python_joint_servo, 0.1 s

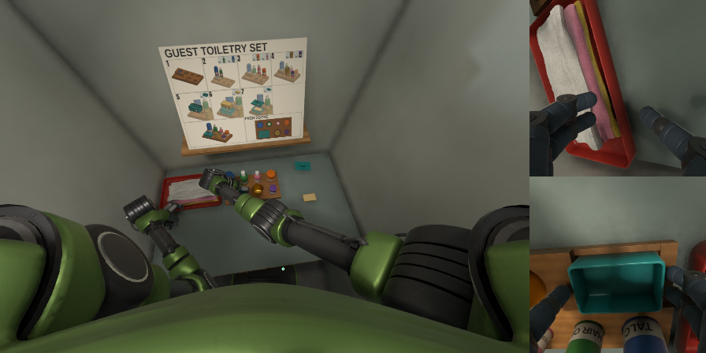R joints -51 37 38 -34 -102 -46, 482 152 849, 9 -3 -100, -15 99 -4, 98, tips 0 -58 145, 12 57 147, -12 57 147. L joints 43 -11 113 -7 -106 -61, 361 417 893, 51 -15 -85, -82 23 -53, 43, tips 0 31 146, 12 -29 146, -12 -30 147. Torso joints 722. Base. Head 0 60. Camera 100 3 1711, 50 0 -87, 0 -100 0
right.servo_j([-0.882, 0.654, 0.669, -0.593, -1.782, -0.800])
right.gripper.move(0.098)
right.move_thumb(0.000, -0.058, 0.145)
right.move_index(0.012, 0.057, 0.147)
right.move_middle(-0.012, 0.057, 0.147)
left.servo_j([0.757, -0.195, 1.971, -0.126, -1.844, -1.066])
left.gripper.move(0.043)
left.move_thumb(0.000, 0.031, 0.146)
left.move_index(0.012, -0.029, 0.146)
left.move_middle(-0.012, -0.030, 0.147)
torso.move(0.722)
base.move(0.000, 0.000, 0.000)
head.move(0.002, 1.051)

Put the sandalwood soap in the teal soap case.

right.servo_j([-0.889, 0.598, 0.812, -0.603, -1.858, -0.844])
right.gripper.move(0.096)
right.move_thumb(0.000, -0.057, 0.145)
right.move_middle(-0.012, 0.056, 0.147)
left.gripper.move(0.044)
left.move_thumb(0.000, 0.032, 0.146)
left.move_middle(-0.012, -0.030, 0.146)
head.move(0.004, 1.051)
